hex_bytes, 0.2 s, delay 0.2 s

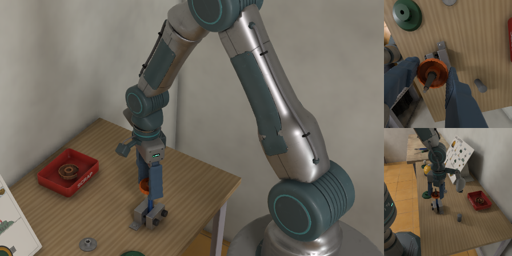R -62 1053 1174, -1 100 -1, -43 1 90, 55. Base. Camera 1168, 3 60 80, 100 -5 0

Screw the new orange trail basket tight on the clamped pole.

77F7EF8027FD7FDCA7805800800800
